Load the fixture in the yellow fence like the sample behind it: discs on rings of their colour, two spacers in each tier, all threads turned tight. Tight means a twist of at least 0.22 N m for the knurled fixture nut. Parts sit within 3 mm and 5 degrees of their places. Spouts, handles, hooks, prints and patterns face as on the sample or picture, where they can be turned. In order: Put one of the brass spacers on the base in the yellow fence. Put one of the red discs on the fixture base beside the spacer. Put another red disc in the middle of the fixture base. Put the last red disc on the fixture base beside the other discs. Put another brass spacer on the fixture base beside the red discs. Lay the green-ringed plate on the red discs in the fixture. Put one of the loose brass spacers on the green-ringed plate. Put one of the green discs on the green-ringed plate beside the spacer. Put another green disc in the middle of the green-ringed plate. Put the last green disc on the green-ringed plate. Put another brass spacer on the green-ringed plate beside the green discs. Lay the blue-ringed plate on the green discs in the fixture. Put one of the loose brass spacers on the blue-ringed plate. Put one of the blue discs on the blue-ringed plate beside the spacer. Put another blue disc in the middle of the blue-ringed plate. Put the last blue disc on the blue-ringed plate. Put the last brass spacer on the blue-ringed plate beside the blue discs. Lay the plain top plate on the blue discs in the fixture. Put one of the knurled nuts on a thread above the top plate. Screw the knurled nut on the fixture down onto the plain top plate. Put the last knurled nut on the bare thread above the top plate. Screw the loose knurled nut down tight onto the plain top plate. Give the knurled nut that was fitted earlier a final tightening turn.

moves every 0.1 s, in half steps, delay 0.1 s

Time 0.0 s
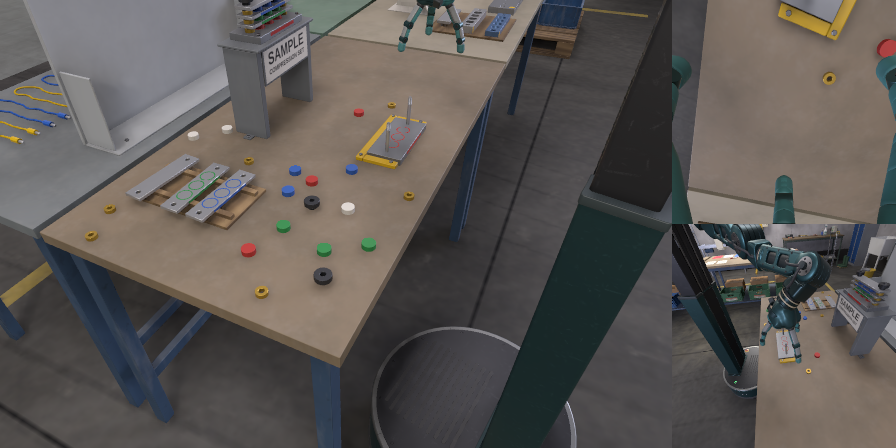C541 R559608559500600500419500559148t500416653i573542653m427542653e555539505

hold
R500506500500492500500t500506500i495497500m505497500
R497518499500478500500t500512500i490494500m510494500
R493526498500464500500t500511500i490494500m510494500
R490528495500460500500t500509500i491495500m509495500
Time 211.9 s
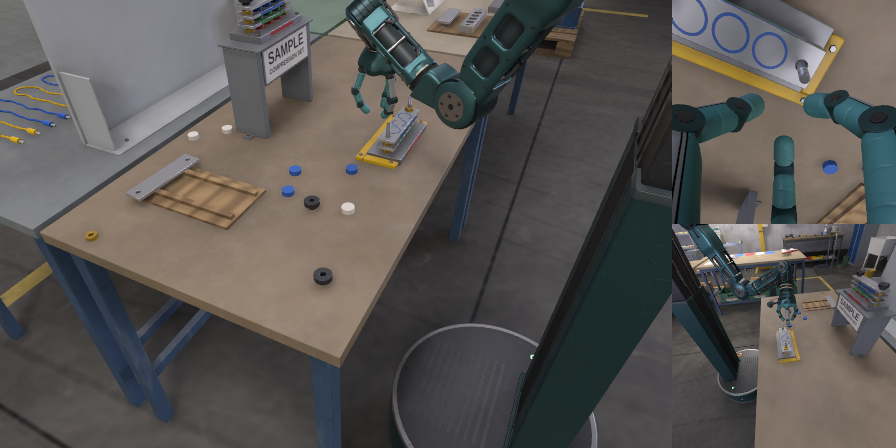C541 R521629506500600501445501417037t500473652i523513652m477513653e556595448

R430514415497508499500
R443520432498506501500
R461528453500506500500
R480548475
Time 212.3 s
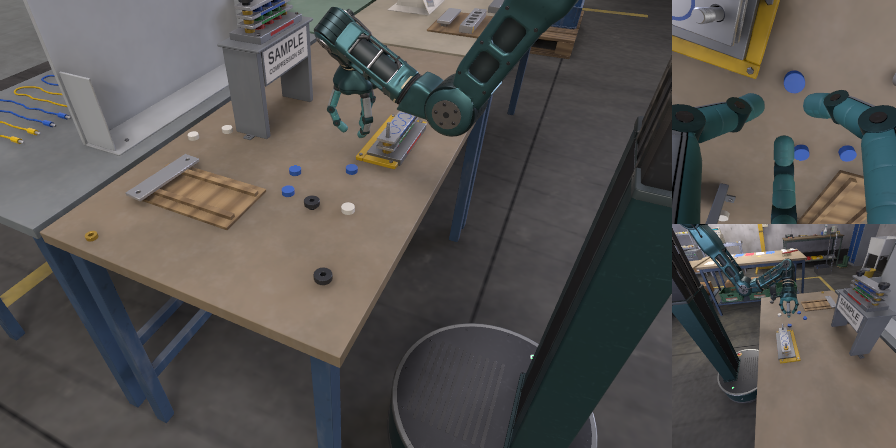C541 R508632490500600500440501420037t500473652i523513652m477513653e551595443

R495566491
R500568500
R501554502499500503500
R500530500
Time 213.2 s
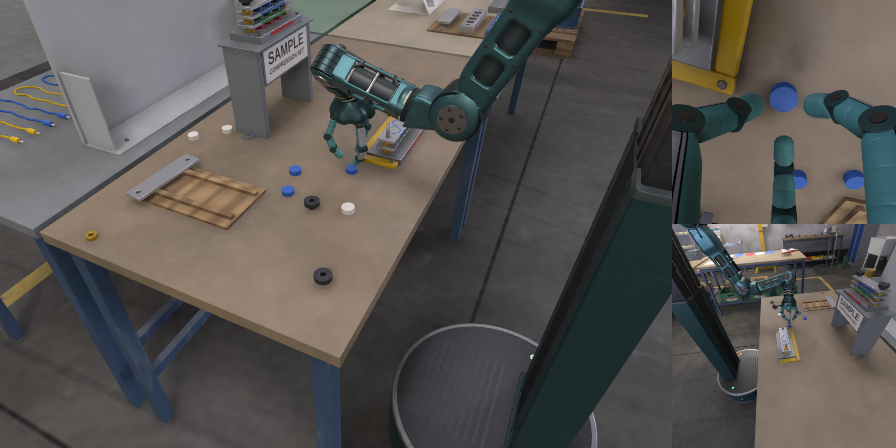C541 R507647488500600500439500421037t500473652i523513652m477513653e552596440

R502546499t500504500i496498500m504497500
R500538500t500504500
R500522500t500504500i496498500m505497500
Rt500504500i496498500m505497500
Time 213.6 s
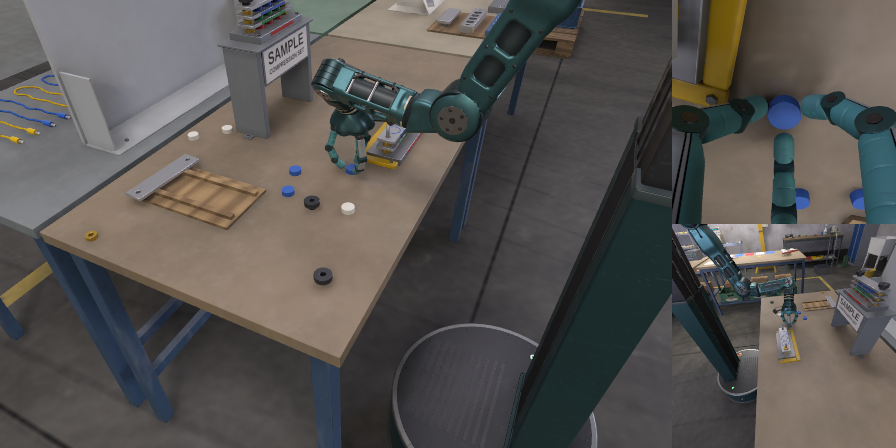C541 R507655488500600500439500421030t500476652i520512652m480512653e553597440

Rt500504500i496498500
Rt500501500i498499499m502499499
R502498499t500503498i494497497m506497497
R500488500t500505498i492496496m508495496
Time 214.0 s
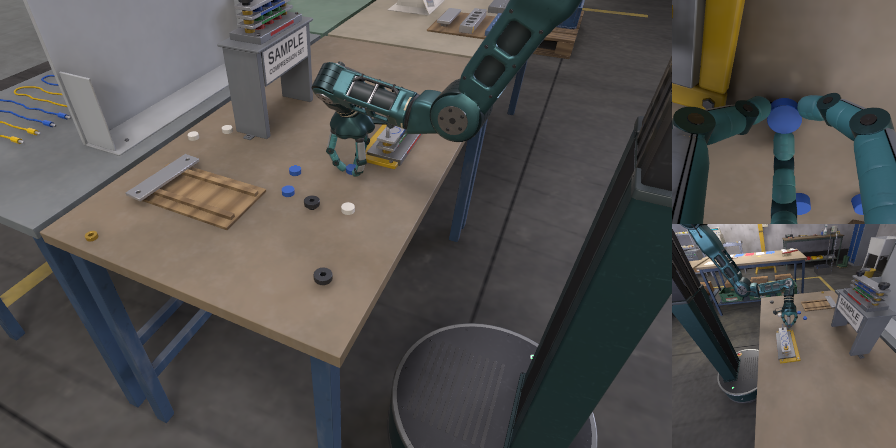C541 R507656488500600500439500421026t500479653i519511653m482510653e553597440

R501472502t500505498
R503456507
R507446514500504500500
R516442530500510500500i494496497m507496497
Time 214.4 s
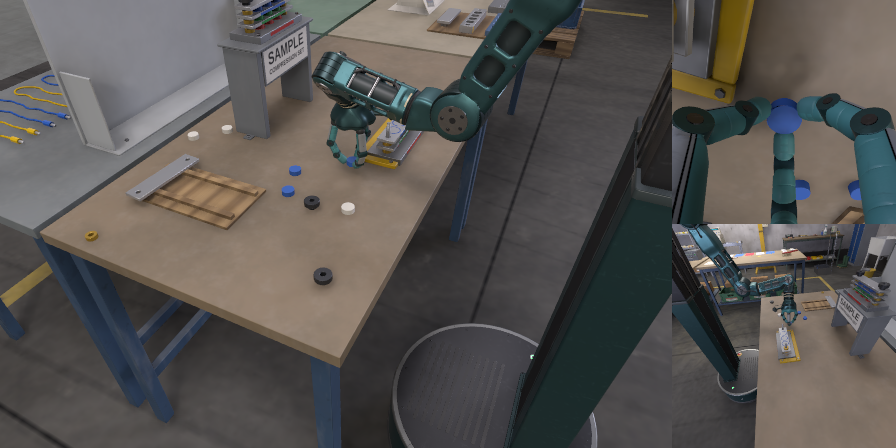C541 R507650489500600500439500421024t500479652i518510652m483510653e553597440

R524446547499516498500
R532454556499518498500
R538462561500520500500
R543470565500522500500
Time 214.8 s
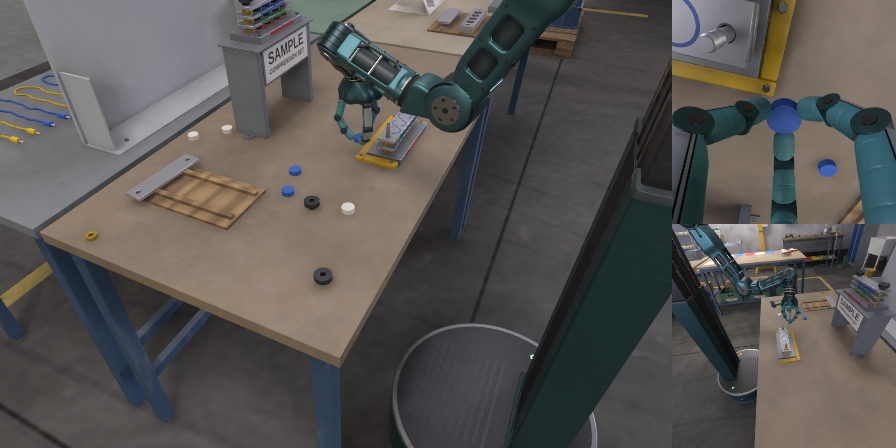C541 R512639498500600500431500428024t500479652i518510652m483510653e551595445

R545476564500522500500
R549480563500522500500
R553484561500522500500
R556488560502522499500
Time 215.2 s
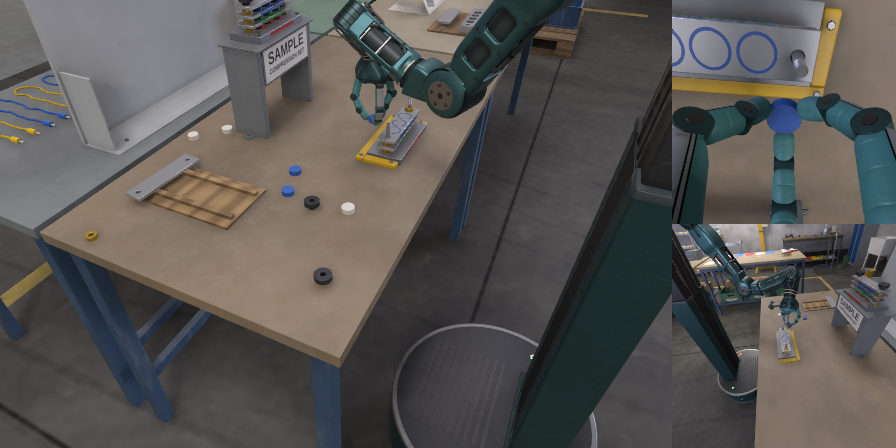C541 R522634511499600500420499440024t500479652i518510652m483510653e552592453

R558490557501522497500
R559494555502520499500
R560498552500520500500
R555504544500518500500
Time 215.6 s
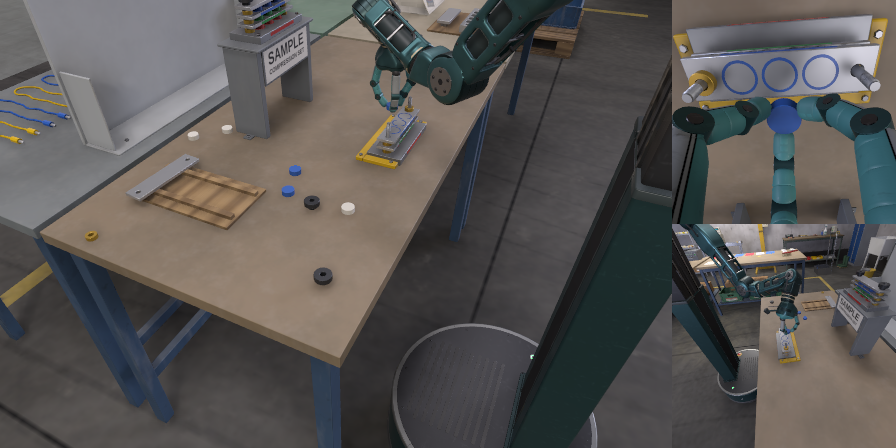C541 R534633523500600500412500452024t500479652i518510652m483510653e554590460

R545510535500514500500
R527520520502508499500
R511524507502504499500
R502518499
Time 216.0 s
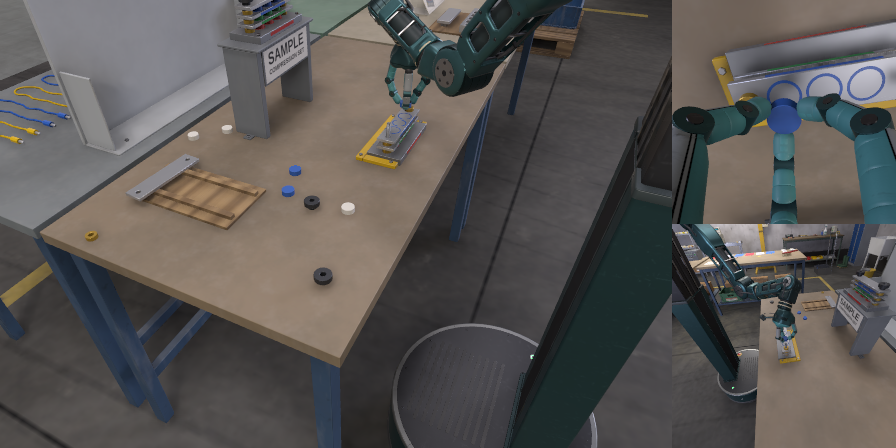C541 R542636529500600500408500460024t500479652i518510652m483510653e557588465

hold
hold
hold
R497504499
R497508499
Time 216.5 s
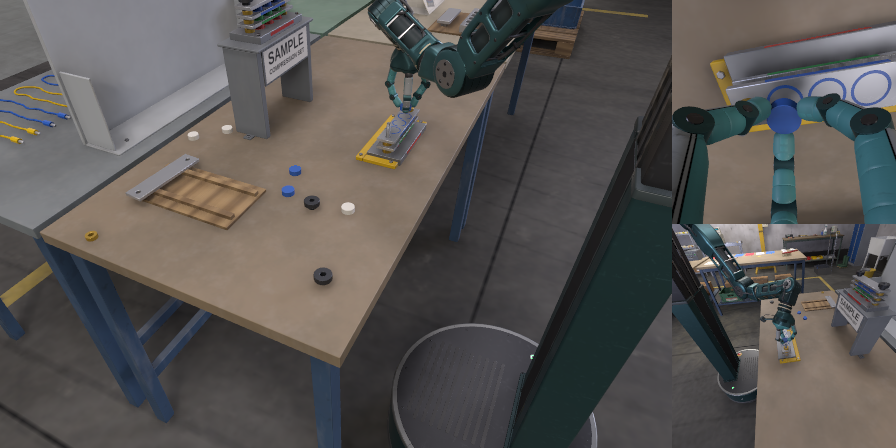C541 R542637529500600500408500461024t500479652i518510652m483510653e558589465

R497514499
R499518498
R499518498
R500512500t500504498i496497498m505497497
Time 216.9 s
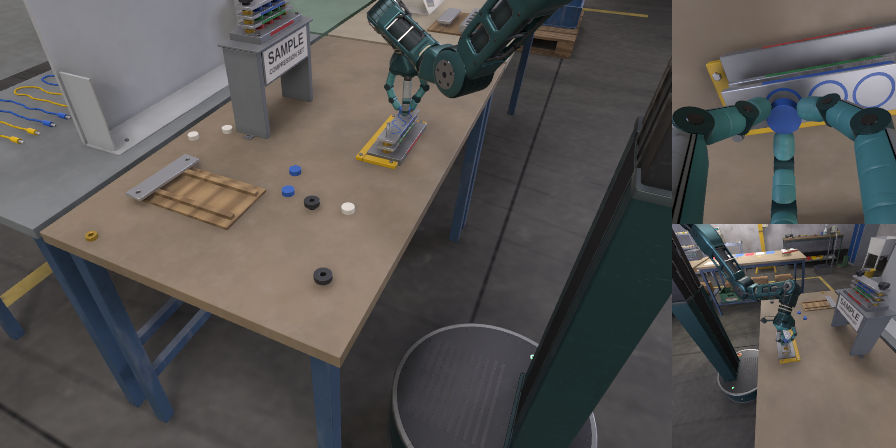C541 R542640529500600500408500461024t500479652i518510652m483510653e558589465

Rt500501499i499499499m502499499
R500502500500498500500t500499500i501500500m499500500
Rt500498500m499501500
Rt500498500i501501500m498501500
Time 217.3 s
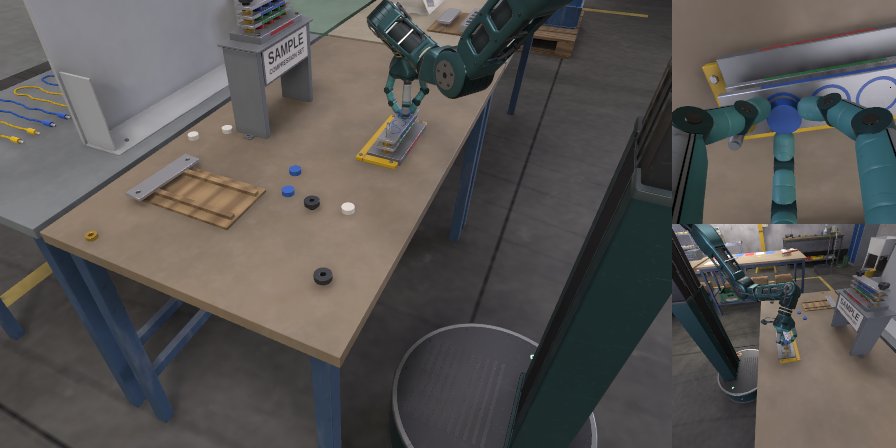C541 R542641529500600500408500460026t500479652i519511652m482510653e558589464

Rt500497500i502501500m498501500
Rt500497500i503502500m497502500
Rm496502500
R500496500
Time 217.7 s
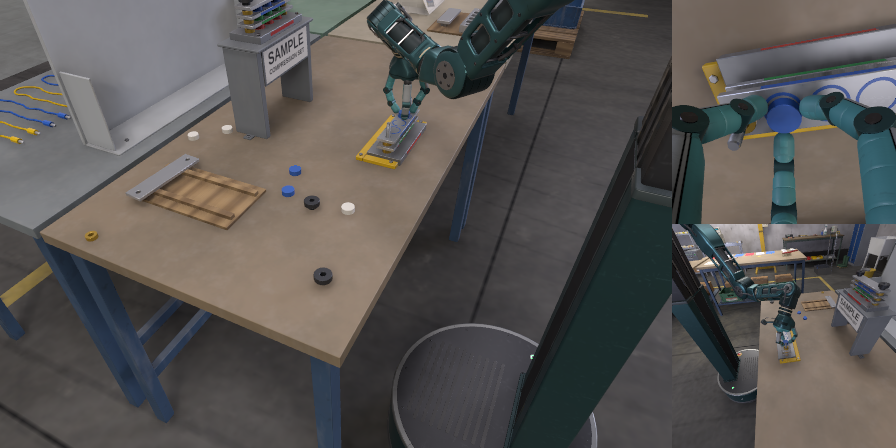C541 R542641529500600500408500460031t500475652i521512652m480512653e558589464

R500480500
R497466499
R478466487500494500500
R455478472500486500500t500499500i501500500
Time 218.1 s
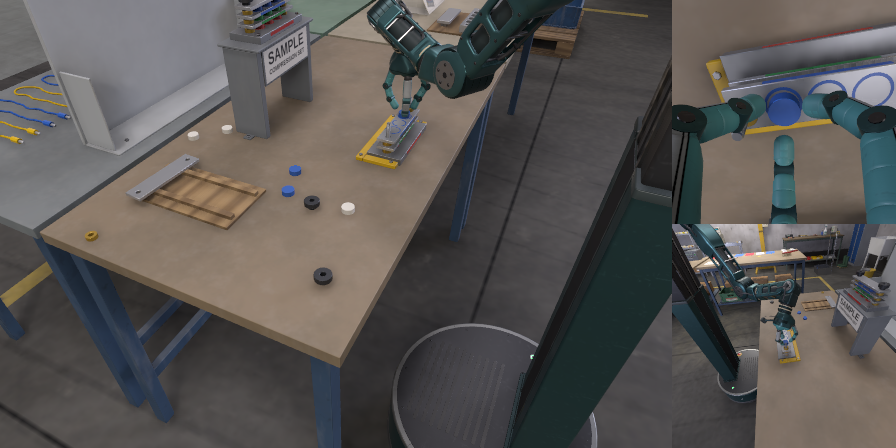C541 R541638529500600500408500460036t500474652i522513652m477513653e557589464

R430492456499478498500
R411502445499474498500
R401508441498470501500
R401510441498470501500
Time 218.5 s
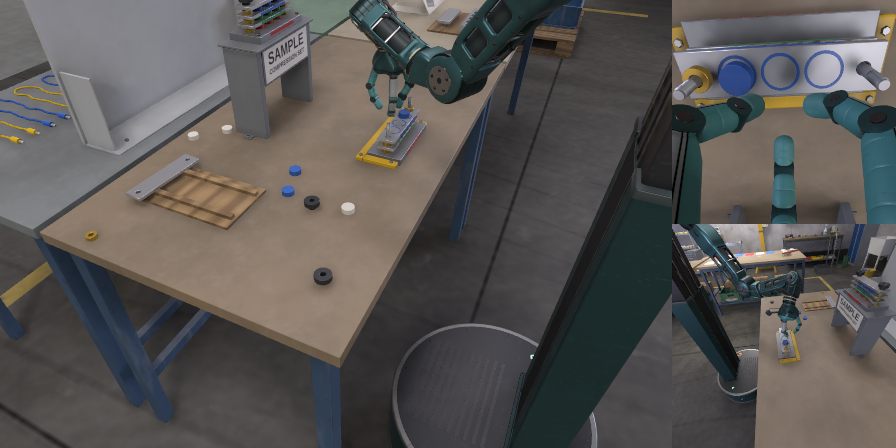C541 R529635521501600500415501448037t500473652i523513652m477513653e552590460

R401512441500470500500
R404514442501470502500
R403516440499470503500
R403516440498472501500
